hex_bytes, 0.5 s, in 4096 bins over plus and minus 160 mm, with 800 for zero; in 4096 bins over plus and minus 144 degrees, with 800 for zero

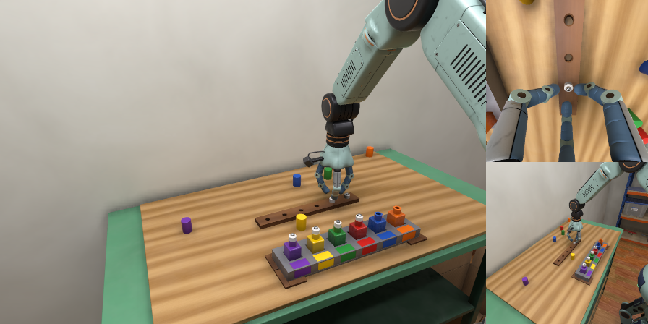R 236 465 777, 0 100 1, 17 -1 99, 28, tips 0 -22 146, 19 11 146, -19 10 146. Base. Camera 1376, -3 42 91, 100 6 0

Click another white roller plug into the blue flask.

80980B8EB800800800CED800800800800800800800800800800800800
